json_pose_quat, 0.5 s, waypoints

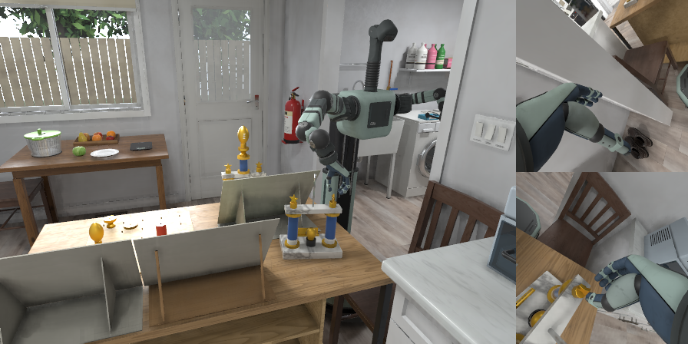R 461 -534 1038, -7 -12 -99, 46 88 -14, 22, tips 13 22 104, 17 57 105, 3 57 105, -10 57 103. L 218 400 1048, 0 1 -100, -77 64 0, 81, tips 13 10 103, 18 -89 104, 3 -90 105, -11 -90 102. Base. Camera 1313 -1290 1507, -83 43 -34, 46 89 1
{"right": {"position": [0.461, -0.534, 1.038], "rotation": [0.018, -0.240, -0.968, 0.066], "gripper": 0.022, "thumb": [0.013, 0.022, 0.104], "index": [0.017, 0.057, 0.105], "middle": [0.003, 0.057, 0.105], "ring": [-0.010, 0.057, 0.103]}, "left": {"position": [0.218, 0.400, 1.048], "rotation": [0.004, -0.426, 0.905, 0.004], "gripper": 0.081, "thumb": [0.013, 0.010, 0.103], "index": [0.018, -0.089, 0.104], "middle": [0.003, -0.090, 0.105], "ring": [-0.011, -0.090, 0.102]}, "base": [0.000, 0.000, 0.000]}

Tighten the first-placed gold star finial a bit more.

{"right": {"position": [0.453, -0.531, 1.014], "rotation": [0.018, -0.238, -0.969, 0.066], "gripper": 0.008, "thumb": [0.013, 0.029, 0.105], "index": [0.017, 0.050, 0.105], "middle": [0.003, 0.046, 0.106], "ring": [-0.010, 0.046, 0.102]}, "left": {"rotation": [0.004, -0.426, 0.905, 0.003]}}
